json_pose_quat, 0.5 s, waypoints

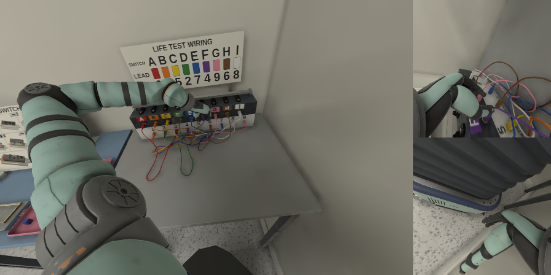R 57 -299 383, -21 -43 -88, 50 72 -47, 81, tips 13 -10 103, 18 89 104, 3 90 105. L 485 420 986, 26 29 -92, -73 68 1, 13, tips 13 -21 104, 13 -57 105, 6 -37 62. Base. Head 41 37. Camera 138 59 1347, 51 52 -68, 65 -76 -10
{"right": {"position": [0.057, -0.299, 0.383], "rotation": [0.040, -0.281, -0.928, 0.242], "gripper": 0.081, "thumb": [0.013, -0.010, 0.103], "index": [0.018, 0.089, 0.104], "middle": [0.003, 0.090, 0.105]}, "left": {"position": [0.485, 0.420, 0.986], "rotation": [0.179, -0.390, 0.899, 0.083], "gripper": 0.013, "thumb": [0.013, -0.021, 0.104], "index": [0.013, -0.057, 0.105], "middle": [0.006, -0.037, 0.062]}, "base": [0.000, 0.000, 0.000], "head": [0.712, 0.640]}

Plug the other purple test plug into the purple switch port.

{"left": {"position": [0.418, 0.353, 1.026], "rotation": [0.176, -0.390, 0.900, 0.083], "gripper": 0.025, "thumb": [0.013, -0.011, 0.105], "index": [0.013, -0.067, 0.105]}}
